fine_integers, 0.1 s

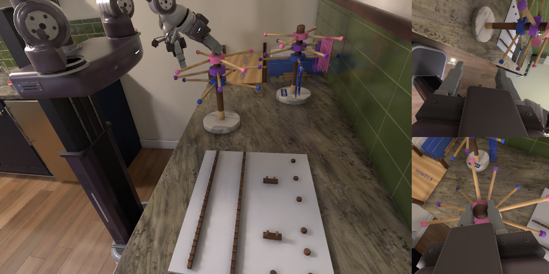R 435 73 306, 58 41 -71, 57 -82 -2, 29. L 257 266 203, 37 -67 -64, 12 -65 75, 66. Base. Camera 537 -739 508, -18 80 -57, 98 14 -11
43507,7252,30555,-25792,-7892,-10639,2917,25713,26611,20333,22756,3358,3828,6600,0,0,0

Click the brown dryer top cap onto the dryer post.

43396,7205,30097,-25806,-7889,-10619,1772,25703,26607,20333,22764,3360,3821,6600,13,6,1
